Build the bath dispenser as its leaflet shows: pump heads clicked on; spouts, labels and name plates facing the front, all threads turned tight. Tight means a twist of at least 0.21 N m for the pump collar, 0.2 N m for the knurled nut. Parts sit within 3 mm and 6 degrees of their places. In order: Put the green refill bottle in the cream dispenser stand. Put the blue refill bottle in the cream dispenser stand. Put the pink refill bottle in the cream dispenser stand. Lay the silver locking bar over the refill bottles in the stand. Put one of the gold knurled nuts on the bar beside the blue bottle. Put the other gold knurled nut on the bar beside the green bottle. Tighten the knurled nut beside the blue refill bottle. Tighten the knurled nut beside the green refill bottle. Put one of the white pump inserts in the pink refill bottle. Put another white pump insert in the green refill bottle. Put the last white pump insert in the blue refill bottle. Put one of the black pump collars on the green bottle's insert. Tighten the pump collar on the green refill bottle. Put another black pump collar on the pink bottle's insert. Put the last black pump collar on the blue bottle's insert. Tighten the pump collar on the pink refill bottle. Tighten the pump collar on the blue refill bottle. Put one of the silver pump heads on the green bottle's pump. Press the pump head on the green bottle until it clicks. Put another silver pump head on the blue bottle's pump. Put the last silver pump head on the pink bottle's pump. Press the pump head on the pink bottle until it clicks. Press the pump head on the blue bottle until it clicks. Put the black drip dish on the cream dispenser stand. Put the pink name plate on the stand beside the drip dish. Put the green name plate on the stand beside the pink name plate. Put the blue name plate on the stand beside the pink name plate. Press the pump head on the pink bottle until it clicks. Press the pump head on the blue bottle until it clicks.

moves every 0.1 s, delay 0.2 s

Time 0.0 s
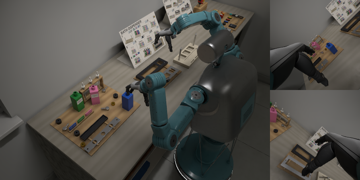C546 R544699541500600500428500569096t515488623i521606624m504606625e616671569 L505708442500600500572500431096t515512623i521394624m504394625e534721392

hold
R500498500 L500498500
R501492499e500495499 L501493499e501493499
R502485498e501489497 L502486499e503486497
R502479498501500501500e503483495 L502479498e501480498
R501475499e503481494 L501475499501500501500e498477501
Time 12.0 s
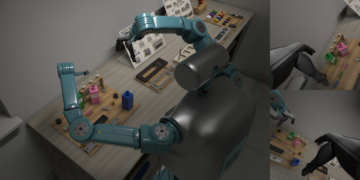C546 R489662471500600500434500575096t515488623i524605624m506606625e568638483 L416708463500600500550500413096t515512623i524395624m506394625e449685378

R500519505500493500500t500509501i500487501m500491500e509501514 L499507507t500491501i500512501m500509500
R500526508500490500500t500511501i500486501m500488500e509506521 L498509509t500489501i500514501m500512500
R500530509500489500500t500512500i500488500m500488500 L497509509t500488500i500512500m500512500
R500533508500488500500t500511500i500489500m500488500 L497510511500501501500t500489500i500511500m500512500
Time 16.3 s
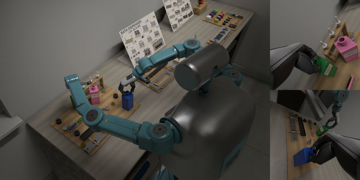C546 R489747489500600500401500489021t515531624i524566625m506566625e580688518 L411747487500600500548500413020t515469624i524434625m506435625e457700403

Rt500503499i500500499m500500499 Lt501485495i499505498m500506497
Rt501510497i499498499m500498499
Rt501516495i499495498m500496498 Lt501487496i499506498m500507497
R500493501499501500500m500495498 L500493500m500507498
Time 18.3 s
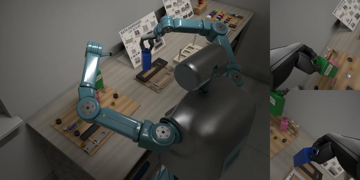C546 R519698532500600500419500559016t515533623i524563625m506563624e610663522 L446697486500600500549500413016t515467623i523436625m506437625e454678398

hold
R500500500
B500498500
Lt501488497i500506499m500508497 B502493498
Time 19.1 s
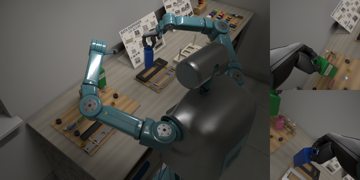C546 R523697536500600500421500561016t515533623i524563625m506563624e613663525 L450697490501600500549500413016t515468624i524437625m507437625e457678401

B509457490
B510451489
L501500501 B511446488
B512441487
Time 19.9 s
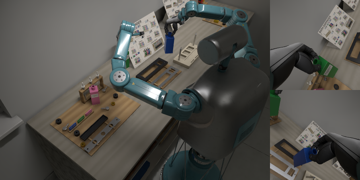C546 R561697575500600500425500566016t515533623i524563625m506563624e648663555 L486697534500600500542500409016t515468624i524437625m507438625e484678443

B514432485
B514432485
B513434485
Lt502487496 B512437485
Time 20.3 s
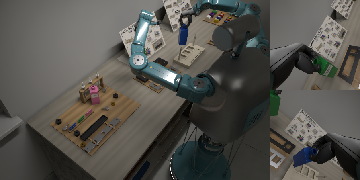C546 R588697601500600500428500570016t515533623i524563625m506563624e675663576 L511697563500600500538500408016t515468624i524437625m507438625e505678471

B512440486
B511444488
B510448489
B509454490
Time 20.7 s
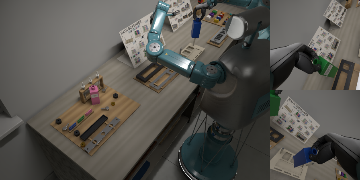C546 R615697623500600500432500573016t515533623i524563625m506563624e701663595 L536697588500600500534500406016t516468624i524437625m507438625e526678498

B508460491
B507467492
B506474494
B504481496
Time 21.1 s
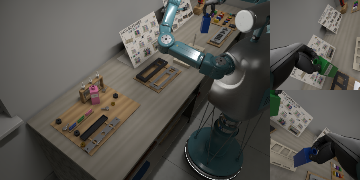C546 R634697637499600500434500575016t515533623i524563625m506563624e720663608 L554697606500600500531500405016t516468624i524437625m507438625e543678516

L499500499 B502488497
hold
hold
hold
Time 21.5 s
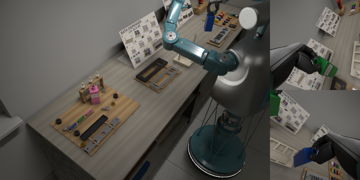C546 R642697643499600500435500576016t515533623i524563625m506563624e729663613 L562697612500600500530500405016t516468624i524437625m507438625e550678524

hold
hold
L513496502500498500500
L526494503500496500500
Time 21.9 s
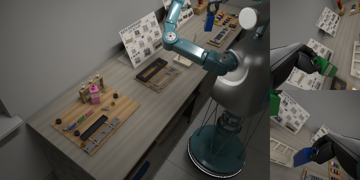C546 R641697642500600500435500576016t515533623i524563625m506563624e729663613 L561697612500600500530500405016t516468624i524437625m507438625e550678524

L540494506500494501500
L548498507500493501500
L551507507501493500500
L548519506501493500500
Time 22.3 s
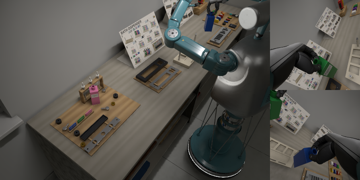C546 R641697642500600500435500576016t515533623i524563625m506563624e729663613 L574695613500600500536500407016t516468624i524437625m507438625e553676528

L539533505500492500500e514508517
L529543504500492500500
L517549503500493500500
L508552501500494500500
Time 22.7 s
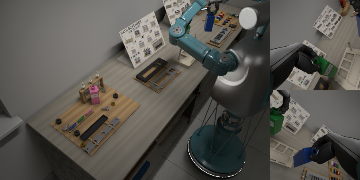C546 R641697643500600500435500576016t515533623i524563625m506563624e729663613 L592705616499600501547501412016t516468624i524437625m507438625e560677537

L503553500
L501552500
Ri499494498 L500545500e499521498
L500534500
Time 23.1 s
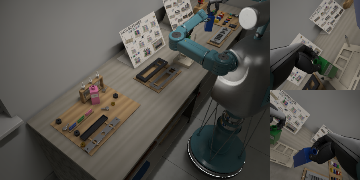C546 R641697643500600500435500576016t515533623i524563625m506563624e729663613 L596727616499600501552501415016t516468624i524437625m507438625e562688539

L500519500
L500508500
hold
hold
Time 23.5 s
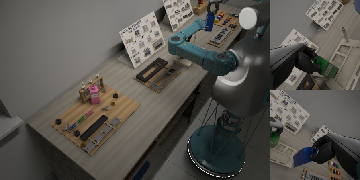C546 R641697643500600500435500576016t515533623i524564625m506563624e729663613 L596740616499600501552501415016t516468624i524437625m507438625e561695539

hold
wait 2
L499499499
hold
hold
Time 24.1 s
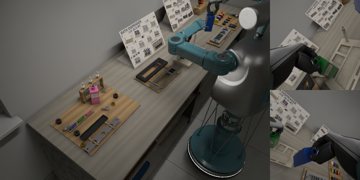C546 R641697643500600500435500576016t515533623i524564625m506563624e729663613 L596740616499600501552501415016t516468624i524437625m507438625e561696539

hold
L500500500500500501500
L500501499501500501500
L500502499
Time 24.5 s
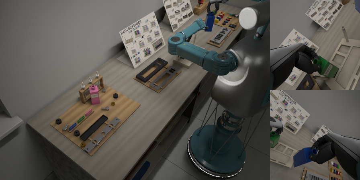C546 R641697643500600500435500576016t515533623i524564625m506563624e729663613 L596740616499600501552501415016t516468624i524437625m507438625e561696538

L500504500
L500505500
L500506500
L500506500
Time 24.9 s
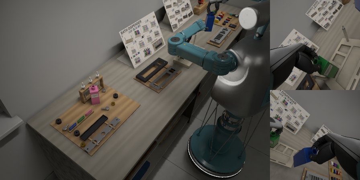C546 R641697643500600500435500576016t515533623i524564625m506563624e729663613 L596741616498600501552502415016t516468624i524437625m507438625e561696538

L500506500
L500506500
L500506500
L500506500
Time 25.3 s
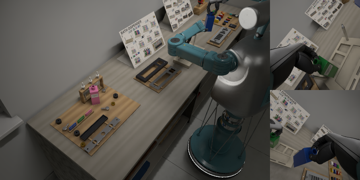C546 R641697643500600500435500576016t515533623i524564625m506563624e729663613 L596743616498600501552502415016t516468624i524437625m507438625e561698538

L500505500
L500505500
hold
hold
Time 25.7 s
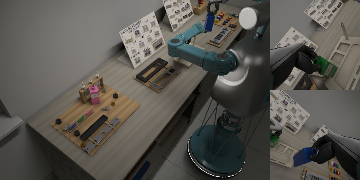C546 R641697643500600500435500576016t515533623i524564625m506563624e729663613 L596746616498600501552502415016t516468624i524437625m507438625e561699538

R498500500500501500500 Lt502489496m499508496
R489502501500505500500 Lt501495498i499502499m499504498
R478504501500509501500 Lt500501500i500499500m500500501
R469509501500513501500 Lm501498500
R465514501501515501500 L500499499t500501500i500498500m501498500
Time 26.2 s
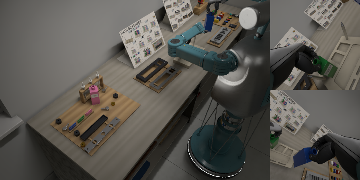C546 R640697643500600500437500578016t515533623i524564625m506563624e727662613 L596746616498600502552502415016t516468624i524437625m506438624e561699538

R467520502501516501500 L500490499t500502500i500498500m500497500
R471526502501517501500 L498479499t500503500i500497500m500496500
R477532501501517501500 L489471495500503500500t500506500i500495500m500494500e489484491
R483535500501517501500 L479470489500507500500e480482481
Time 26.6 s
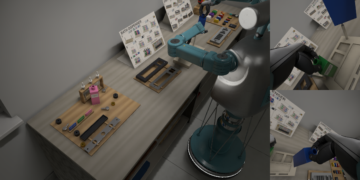C546 R626703644498600500455499589016t515533623i524564625m506563624e711662613 L596745616498600501552502415020t516470624i524434625m507435625e561699538

R489537500501517501500 L468475483500509499500t499504500e474486471
R493540500501515501500 L463483479499509499500e473491465
R497543500501510500500 L460487478499509499500
R499544500 L461489479499509500500
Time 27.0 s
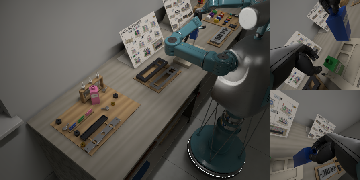C546 R618718644498600502479498598016t515533623i524564625m506563624e698667613 L587733612499600502545502411031t516476624i524430625m507430625e554692531

R500538500 L467492482499508500500
R501529499 L476495487499506500500
R500516499 L487498493
R500507500
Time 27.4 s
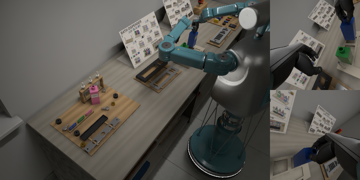C546 R617735644498600503488497599016t515533623i524564625m506563624e694676613 L571728603500600501533501406032t515476624i524429625m507430625e544691516

L499500500500500500500
hold
hold
hold
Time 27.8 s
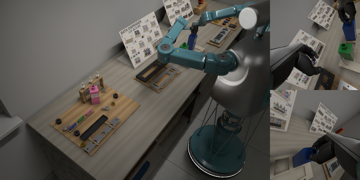C546 R617740644498600503487497599016t515533623i524564625m506563624e694678614 L568728601500600500531500405032t515476624i524429625m507430625e543691513

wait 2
L501501500
hold
Ri499495499m500492497
hold
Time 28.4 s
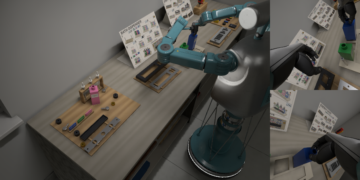C546 R617740644498600503487497599016t515533623i524564625m506563624e694678614 L568728601500600500531500405032t515476624i524429625m507430625e543691513

hold
hold
R499501500
R499502500500500499500
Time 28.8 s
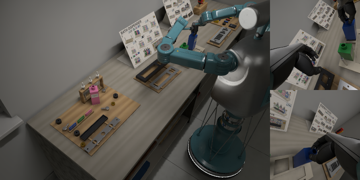C546 R617740644498600503487497599016t516533623i524564625m507563624e694678614 L568728601500600500531500405032t515476624i524429625m507430625e543691513

R499504500
R500505500
R500506500
R500506500
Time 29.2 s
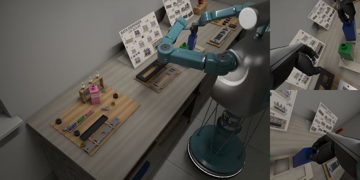C546 R617741644499600503487497599016t516533623i524564625m507563624e693678613 L568728601500600500531500405032t515476624i524429625m507430625e543691513

R500506500
R500506500
R500506500
R500505500
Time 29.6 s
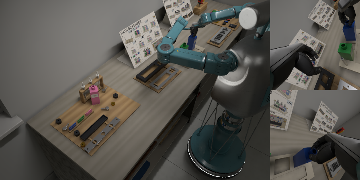C546 R617743644499600503487497599016t516533623i524564625m507563624e693680613 L568728601500600500531500405032t515476624i524429625m507430625e543691513

R500505500
R500505500
hold
hold
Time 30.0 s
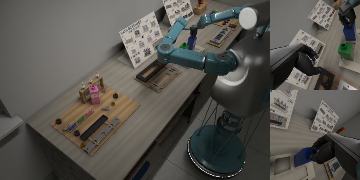C546 R617746644499600503487497599016t516533623i524564625m507563624e693681613 L568728601500600500531500405032t515476624i524429625m507430625e543691513

R500502500t500509498i500496499m499495498
Rt500503500i500499500m500498500
Rt500499500i500501500m500501500
Rt500499500i500502500m501502500
Rt500498500i500502500m500502500
Rt500498500i500503500m500503500
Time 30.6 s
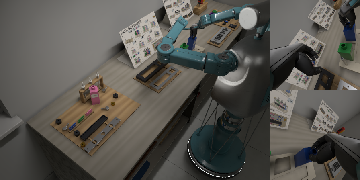C546 R617746644499600503487497599018t515531624i524565625m506564625e692681613 L568728601500600500531500405032t515476624i524429625m507430625e543691513

Rt500495500i500505500m500505500
Rt500494500
hold
hold
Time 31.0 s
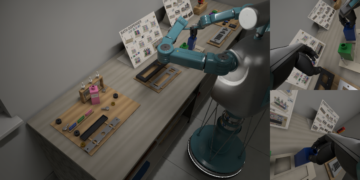C546 R617747644499600503487497599026t515528624i524569625m507568625e692682613 L568728601500600500531500405032t515476624i524429625m507430625e543691513

Rt500498500
hold
R500497500
R500488500
R501478500500499500500
R504475502500494500500
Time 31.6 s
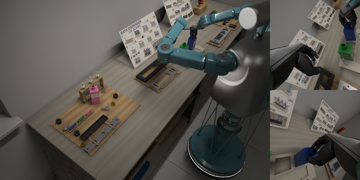C546 R617746644499600503487497599032t515524624i524570625m507570625e692681613 L568728601500600500531500405032t515476624i524429625m507430625e543691513

R508477504500488500500
R514481507499485500500
R517485509499484499500
R519488511499483499500
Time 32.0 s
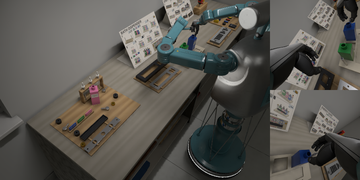C546 R619737645498600503479497598032t515523624i524570625m507570625e697676614 L568728601500600500531500405032t515476624i524429625m507430625e543691513

R520490511499483500500
R521491511499484500500
R521492511499484499500
R520494511500484499500
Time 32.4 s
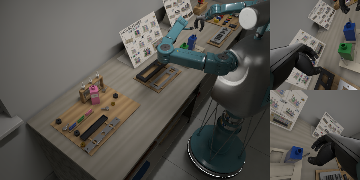C546 R627731649499600501456498590032t515523624i524570625m507570625e711674617 L568728601500600500531500405032t515476624i524429625m507430625e543691513

R517495510500486499500
R510497506500492500500
hold
hold
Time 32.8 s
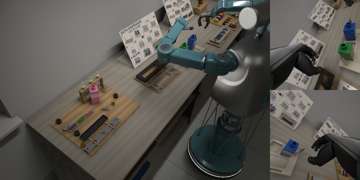C546 R635728653500600501436499577032t515523624i524570625m507570625e722675617 L568728601500600500531500405032t515476624i524429625m507430625e543691513

hold
hold
hold
B499504504
B498514515
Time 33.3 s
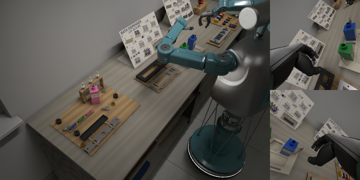C546 R636728654499600501435499576032t515523624i524570625m507570625e723675617 L568728601500600500531500405032t515476624i524429625m507430625e543691513

B497528530
B495540543
R497499498500500499500 B493550553
B491556560
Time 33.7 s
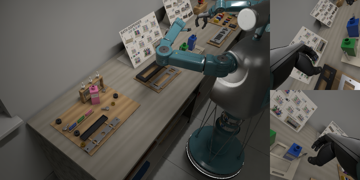C546 R625728649499600500432499573032t515523624i524570625m507570625e713675615 L559728593499600500535500406032t515476624i524429625m507429625e538691503

B490559564
B490559564
B491555560
B492548553
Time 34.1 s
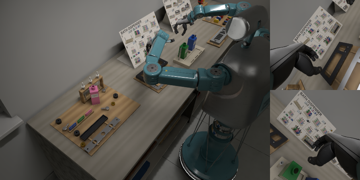C546 R579728621500600500420500559032t515523624i524570625m507570625e672675605 L525728555500600500551500414032t515476624i524429625m507429625e520691463

B494538542
B497527529
R502501502 B499513515
B501506508
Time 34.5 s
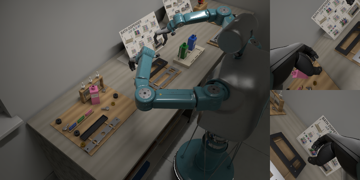C546 R543728589500600501411500545032t515523624i524570625m507570625e638675589 L500728515500600501565501424032t515476624i524429625m507429625e511691424

B505511513
B509525527
B513538542
B516548552
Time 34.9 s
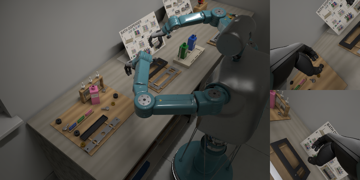C546 R535728582499600500409499542032t515523624i524570625m507570625e628675585 L496728506499600500568500427032t515476624i524429625m507429625e509691414

B517554559
B518557563
B518558563
B517555559
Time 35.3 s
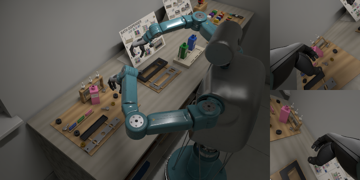C546 R500728552500600500404500527032t515523624i524570625m507570625e593675570 L472728471499600500578500438032t515476624i524429625m507429625e500691383

B516548553
B513539544
B509528532
B505516519
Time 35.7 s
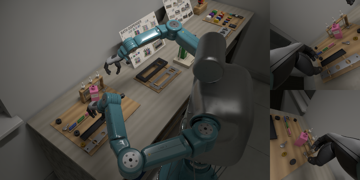C546 R464728509500600500400500509032t515523624i524570625m507570625e552675544 L452728424500600500588500453032t515476624i524429625m507429625e496691344

hold
hold
hold
hold
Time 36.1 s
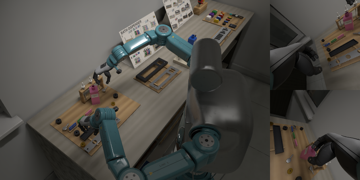C546 R454728493500600500400500502032t515523624i524570625m507570625e539675533 L447728407500600500591500459032t515476624i524429625m507429625e497691330

hold
hold
hold
R488502505500504500500t500499501i500501500m500501501
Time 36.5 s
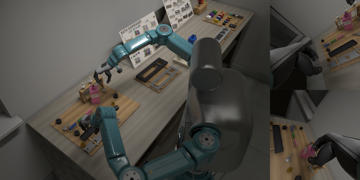C546 R454728494500600500400500503032t515523624i524570625m507570625e540675534 L448728408500600500591500459032t515476624i524429625m507429625e497691330

R474505509500508500500
R462511513500512500500t500499500
R459517515500514500500
R469523512500512500500
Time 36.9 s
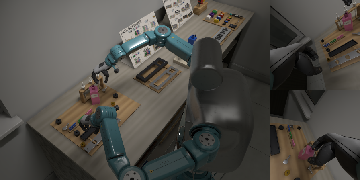C546 R449729496500600500400500508034t515522625i524571625m507571625e537676531 L448728408499600500591500459032t515476624i524429625m507429625e497691330

R483525507500509500500
R493517503
hold
hold
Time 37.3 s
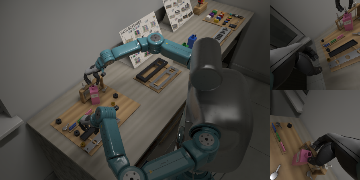C546 R437738501501600499403501525034t515522624i524571625m507571626e528682521 L448728408500600500591500459032t515476624i524429625m507429625e497691330

hold
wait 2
R500500501
hold
hold
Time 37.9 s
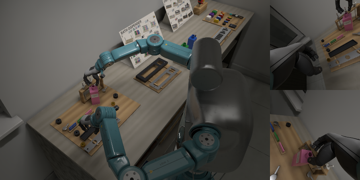C546 R436739501500600500403500526034t515522624i524571625m507571626e528682520 L448728408500600500591500459032t515476624i524429625m507429625e497691330

hold
R500507500
R501514501
R500518501
R500517500
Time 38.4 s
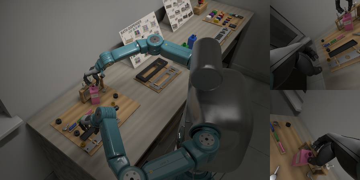C546 R436740501500600500403500526034t515522624i524571625m507571626e528683520 L448728408500600500591500459032t515476624i524429625m507429625e497691330

R500511499
R500504500501500501500
hold
R500500501500500500500
